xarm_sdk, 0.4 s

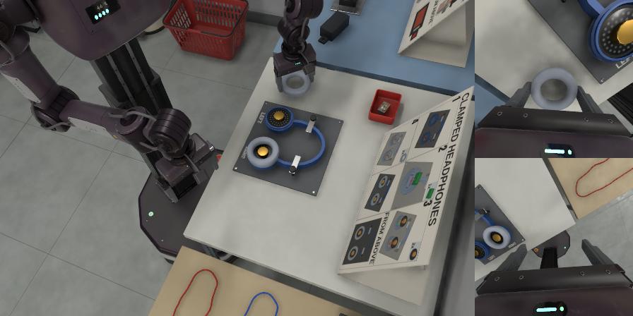R 368 -80 179, 0 0 -100, 0 -100 0, 110. L 236 367 24, 0 0 -100, -40 -92 0, 87. Base. Camera 877 -220 1070, -46 24 -85, 64 75 -14
right.set_servo_cartesian([367.8, -79.8, 179.2, 179.9, 0.1, 0.0])
right.set_gripper_position(850)
left.set_servo_cartesian([235.8, 366.9, 24.4, 180.0, -0.2, -23.5])
left.set_gripper_position(669)
base.move(0.0, 0.0, 0.0)

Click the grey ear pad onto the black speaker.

right.set_servo_cartesian([367.0, -80.0, 179.5, 179.9, 0.1, 0.0])
left.set_servo_cartesian([248.7, 338.6, 73.9, 180.0, -0.1, -23.5])
left.set_gripper_position(594)
base.move(-0.1, 0.0, 0.0)
